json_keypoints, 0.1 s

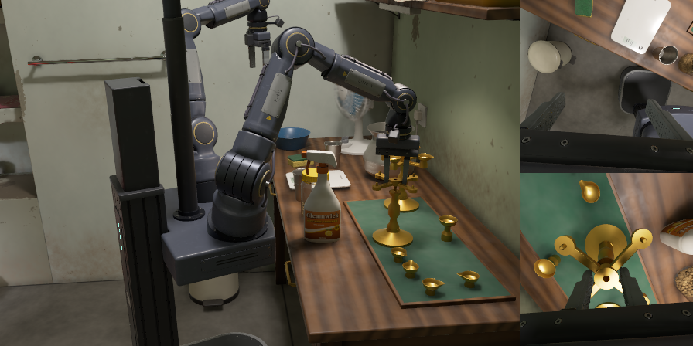R 499 -220 193, -1 0 -100, -78 63 0, 36. L 372 417 430, 0 0 -100, 0 -100 0, 110. Base. Camera -373 -1369 727, 36 87 -34, 92 -39 -3
{"right": {"points": [499.3, -220.5, 313.5, 520.5, -238.2, 193.4, 476.8, -202.7, 193.6]}, "left": {"points": [371.9, 416.7, 549.8, 371.6, 351.5, 429.9, 371.6, 481.5, 429.7]}, "base": [0.0, 0.0, 0.000]}

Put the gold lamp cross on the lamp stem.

{"right": {"points": [499.2, -220.3, 310.6, 506.4, -226.6, 190.6, 490.9, -213.9, 190.6]}, "left": {"points": [371.6, 416.6, 549.8, 371.5, 351.5, 429.9, 371.5, 481.5, 429.7]}, "base": [0.0, 0.1, 0.000]}
